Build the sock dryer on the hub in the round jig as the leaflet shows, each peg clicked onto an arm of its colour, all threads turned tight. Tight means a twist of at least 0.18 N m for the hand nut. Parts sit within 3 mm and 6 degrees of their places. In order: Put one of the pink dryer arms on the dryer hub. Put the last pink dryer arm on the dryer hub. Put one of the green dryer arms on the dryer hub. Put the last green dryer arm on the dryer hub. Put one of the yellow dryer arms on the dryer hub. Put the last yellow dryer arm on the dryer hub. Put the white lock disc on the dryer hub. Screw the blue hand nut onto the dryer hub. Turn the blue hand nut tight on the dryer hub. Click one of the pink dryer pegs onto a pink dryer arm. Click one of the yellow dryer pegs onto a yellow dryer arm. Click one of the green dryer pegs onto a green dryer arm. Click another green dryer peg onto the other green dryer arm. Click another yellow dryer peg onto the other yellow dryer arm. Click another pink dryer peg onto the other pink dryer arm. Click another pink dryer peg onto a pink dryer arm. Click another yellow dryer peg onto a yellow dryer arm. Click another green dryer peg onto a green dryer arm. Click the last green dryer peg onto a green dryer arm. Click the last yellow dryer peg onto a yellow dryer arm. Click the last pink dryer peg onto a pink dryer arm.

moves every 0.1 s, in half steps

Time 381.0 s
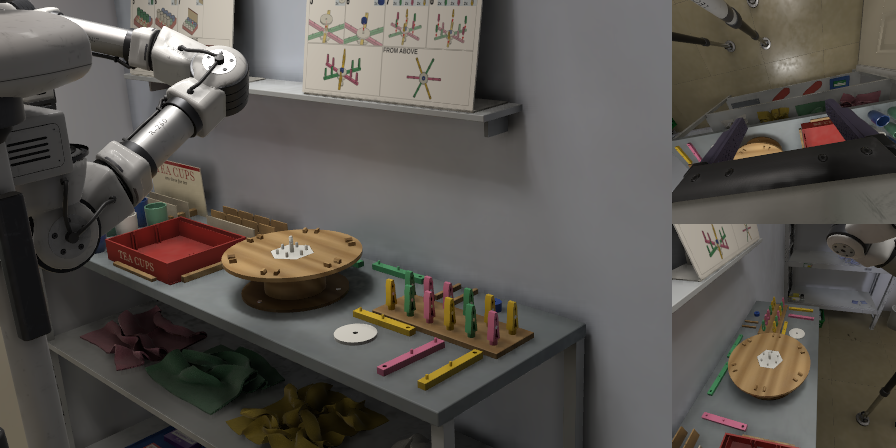C518 R364579615500600499431501572110e448548598

hold
B505501500
B518502500
B534503500
B546504500
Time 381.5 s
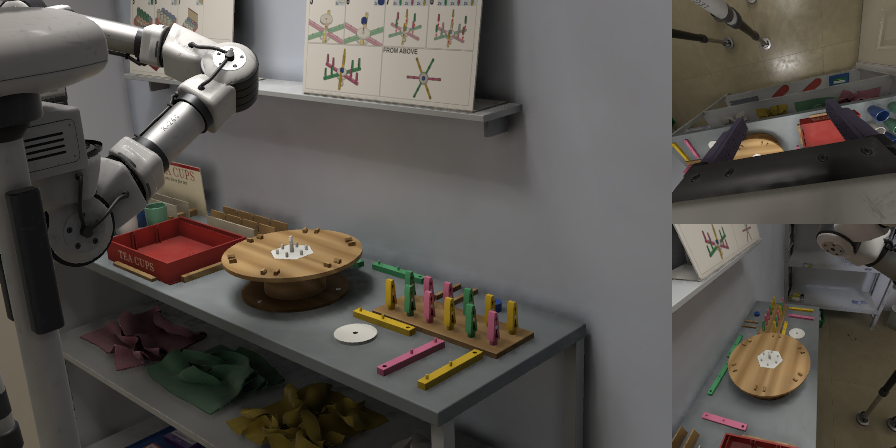C518 R370578622501600500431501572110e452548603

B548505500
B539504500
B522502501
hold
hold
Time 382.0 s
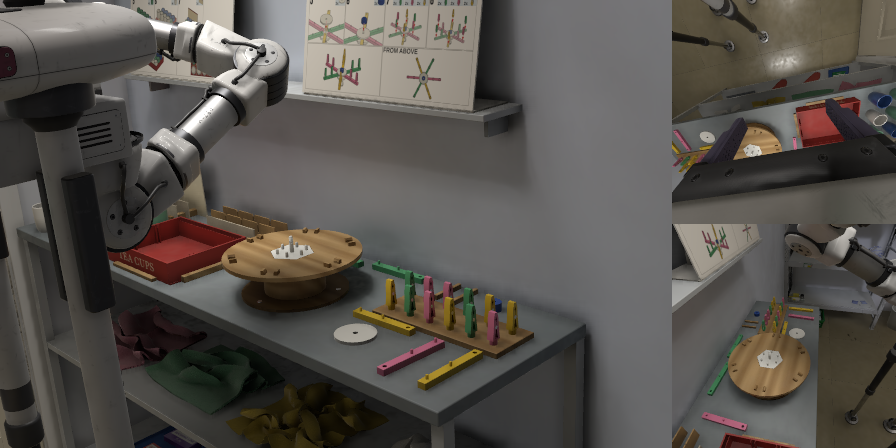C518 R379579632500600499431501572110e463548616

hold
hold
hold
hold
R502500501500500500460
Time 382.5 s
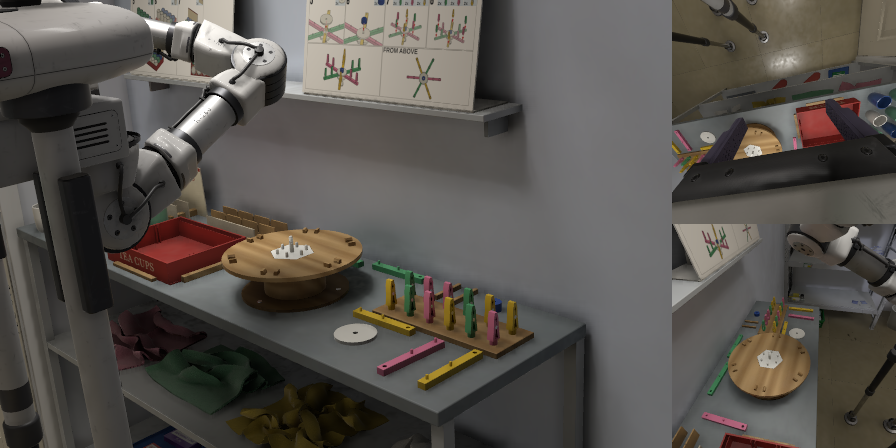C518 R378579632501600499431501572110e462548615

R512504510500506500460
R526508520500512500460
R548514536500526500460
R568520552500542500460
R584524565501558498460
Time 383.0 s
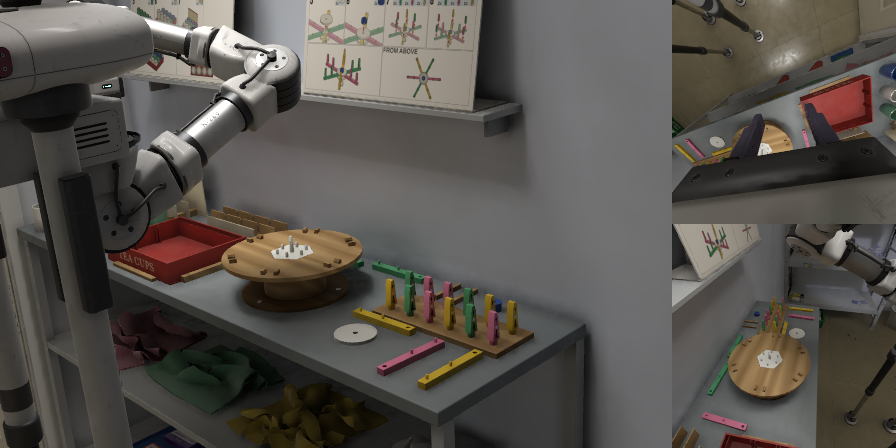C518 R390582640500600499449501586050e468550611

R586528570502570499473
R583536569502578499500
R575544565502582499500
R571552559502584499500
R565556556504586499500
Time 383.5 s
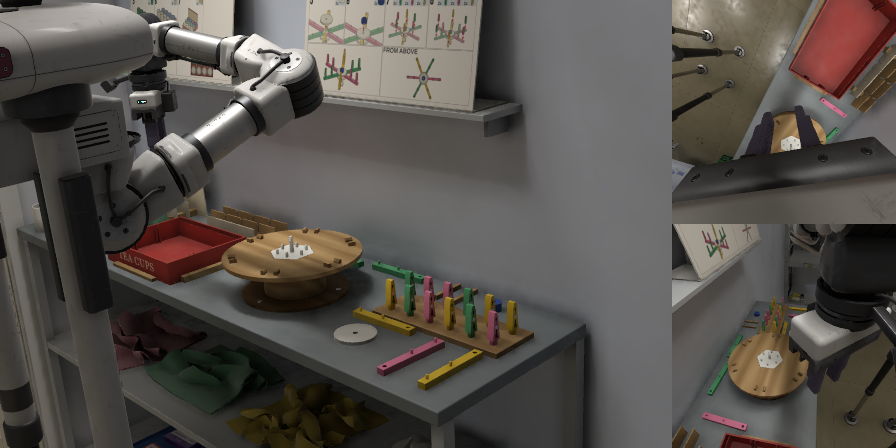C518 R408591655501600500509500600030e476551601

R562558553504588499500
R556558551504590501500
R555560549504590501500
R555560549502590501500
R556562547502590501500e510534507
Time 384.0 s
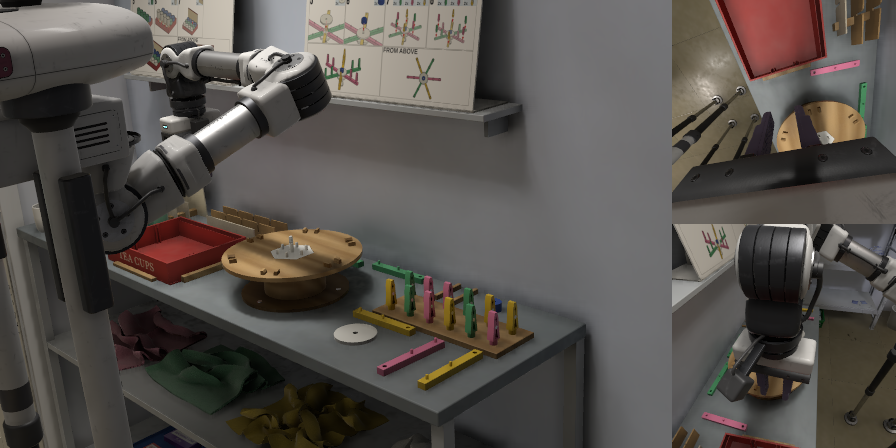C518 R424608669502600500582498557030e479552598

R554564546504590501500e513550512
R552566546503590503500
R551566547503590503500
R552568546502590501500
R552574546502588501500
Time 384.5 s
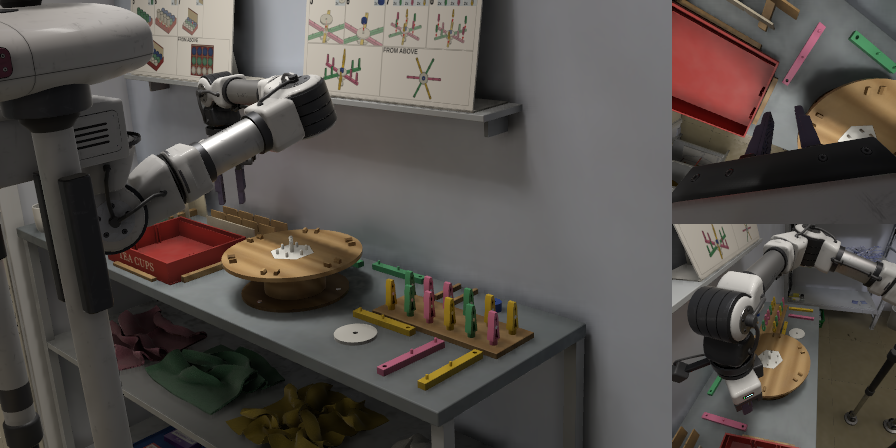C518 R438625681502600501598499481030e480561601

R552578546501586502500
R550582543499582504500
R545584540499572504500
R538582534499562502500
R523564521500542500500
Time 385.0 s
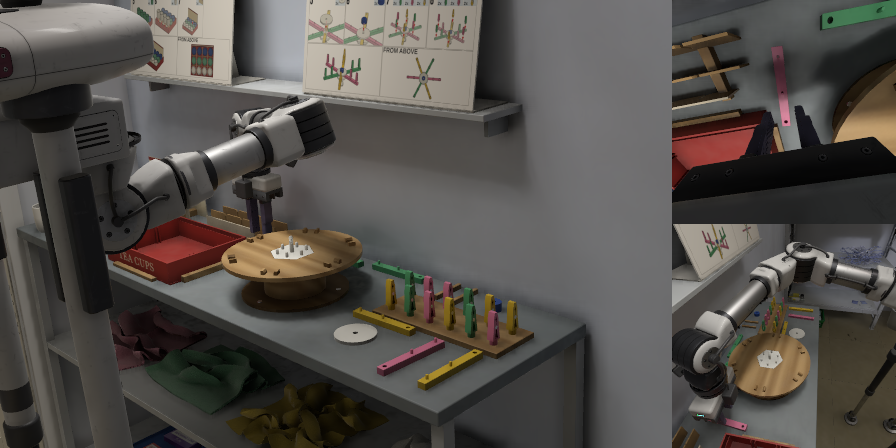C518 R449646691500600500567500426030e479571607

R511540511500524500500
R503520505502510501500
R502510501502506501500
hold
R500500500
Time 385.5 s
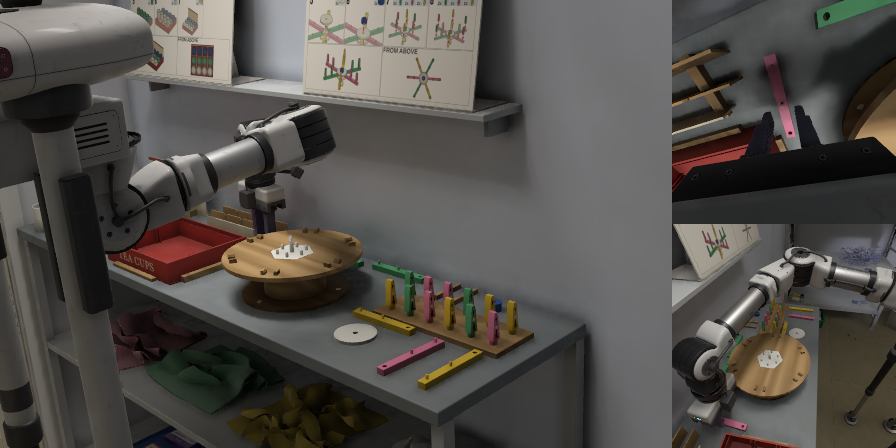C518 R450650691499600500560501420030e479574608

hold
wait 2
R496508499499498498500
R493520496
R493530496
R497534497
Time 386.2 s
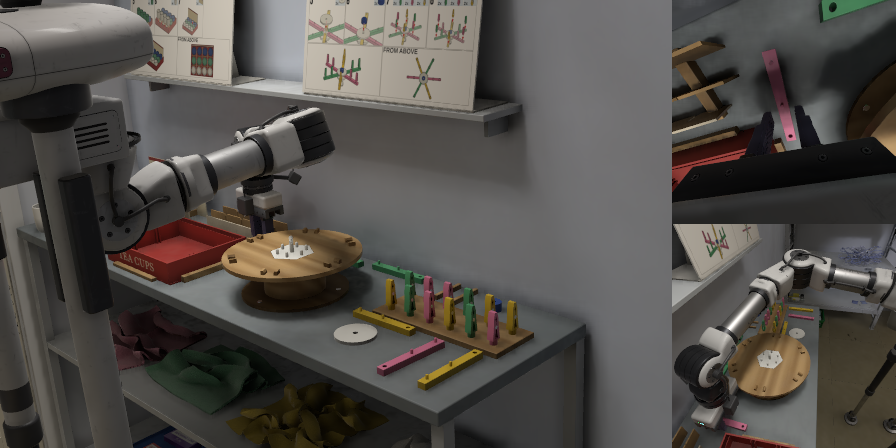C518 R449655691500600500561499421030e479576608

R498530499
R500522500
R500512500
hold
R500500500
R500500500500500500470
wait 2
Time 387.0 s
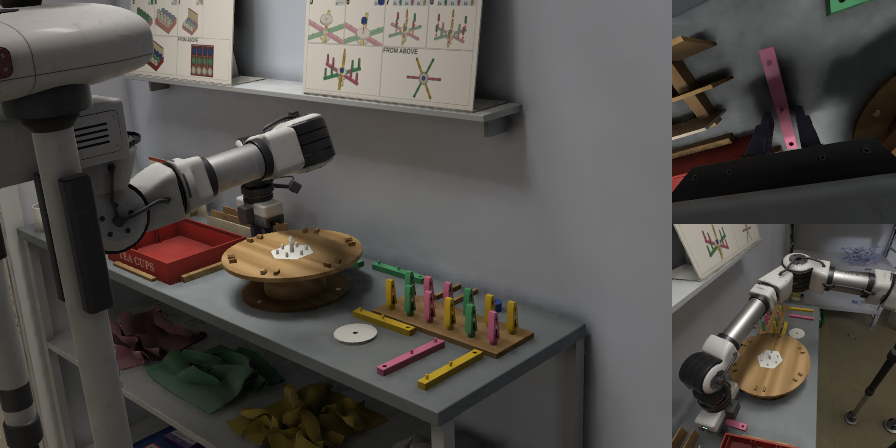C518 R449659691500600500561500421030e479578609

hold
hold
hold
hold
hold
R500482500500498500500
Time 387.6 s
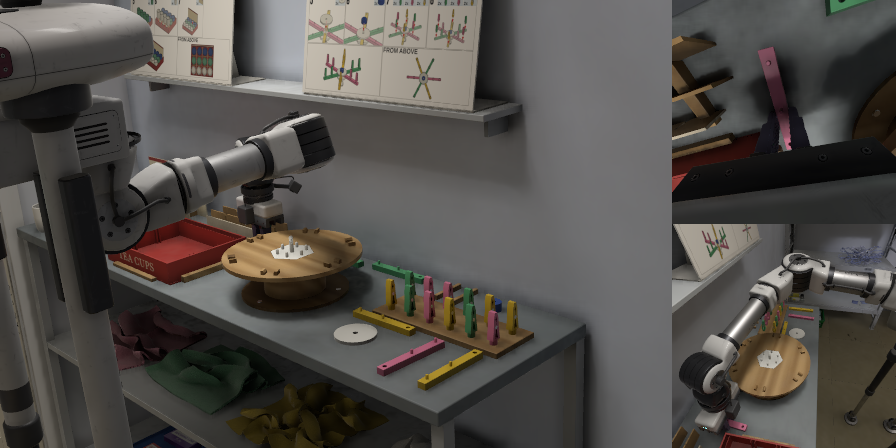C518 R449659691500600500561500421014e479578609

R500462500501492498500
R502432499504468495500
R504412493507442491500
R507404483506420487500
R510414472504408487500
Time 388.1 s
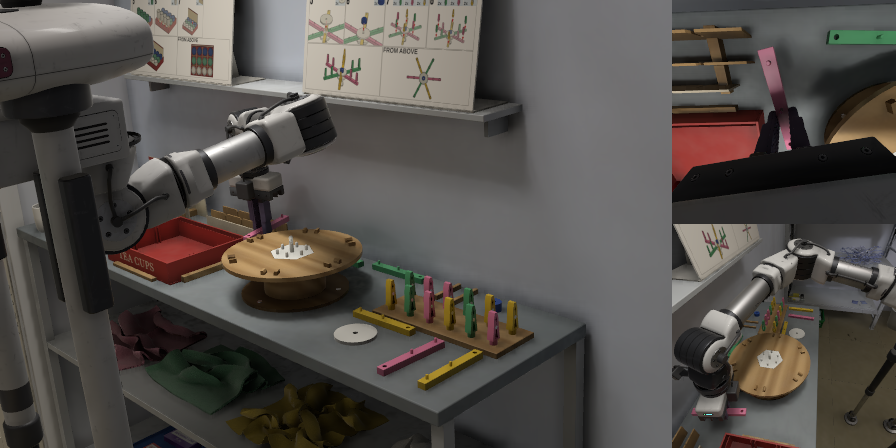C518 R450642689505600504585498448014e480568604

R513434452499402487500
R516456434494400490500
R516474419491398495500
R516486413487400501500
R514496406484408506500e535518425
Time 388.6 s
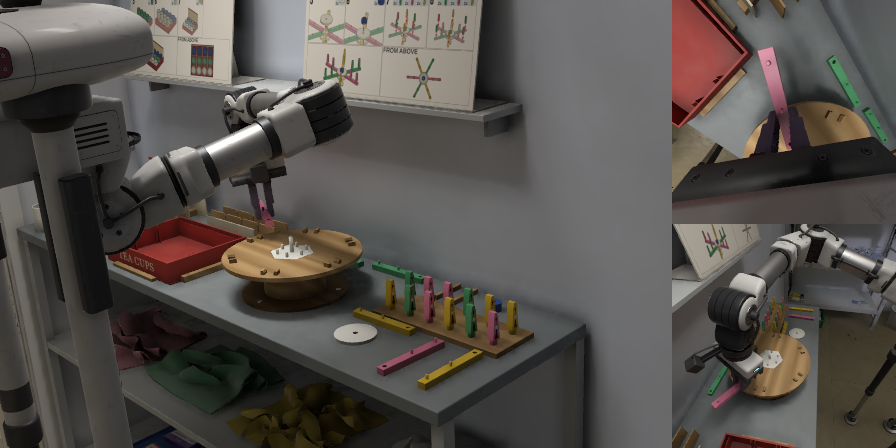C518 R453631672506600506594492533014e488562588

R512504406485420508500
R508510425490446507500
R503514451495474505500
R499512475
R501510490
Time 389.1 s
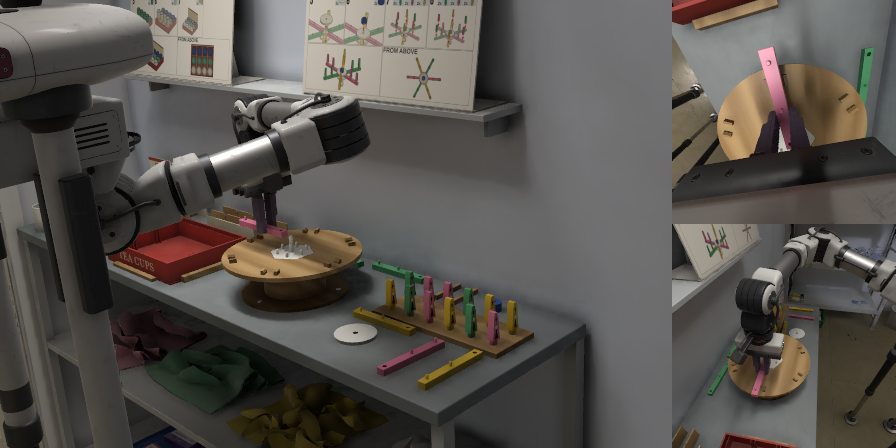C518 R455632656500600500573500568014e493566575

hold
hold
hold
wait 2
R498504501
R498510501500498500500
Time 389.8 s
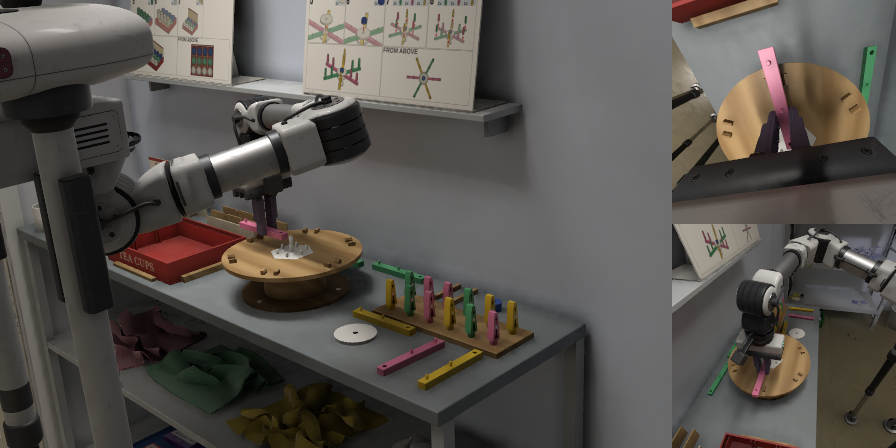C518 R455633656500600500574500568014e493567575

R498512499
R498512499
R498510499
R499510502
R500510500
